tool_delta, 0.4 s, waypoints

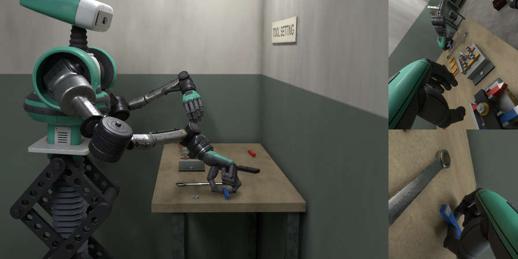R 98 440 1381, 5 82 -57, 99 0 10, 2, tips 18 34 106, 19 57 108, 7 44 64, -10 41 57, -21 41 52. L -3 300 1936, 28 93 -25, 6 24 97, 39, tips 15 -20 124, 21 -74 125, 4 -74 125, -12 -75 122, -27 -77 109. Base. Camera 442, 0 17 99, 100 0 0

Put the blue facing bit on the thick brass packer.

R486499467494500491498t500503498i501495497m500500499r499501499l500501499 L500500500500500500501t501500500i500500500m500500500r500500500l500500500 B500500500
